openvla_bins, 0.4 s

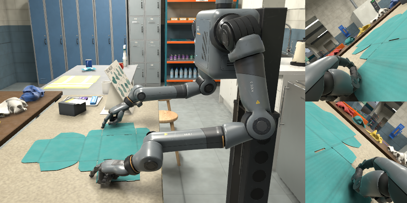R -198 132 1464, -15 96 25, -97 -9 -24, 0, tips 35 78 95, 30 110 121, 6 40 64, -13 37 59. L -163 291 971, -36 86 36, 89 43 -13, 0, tips 36 -77 95, 30 -110 120, 6 -40 64, -13 -38 59. Base. Camera 1325, 0 -96 -29

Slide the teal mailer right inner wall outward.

149 132 115 128 123 127 0 128 128 128 129 127 128 128 128 128 128 128 128 162 131 116 130 123 126 0 128 127 127 128 128 128 128 128 128 128 128 128 128 128 128
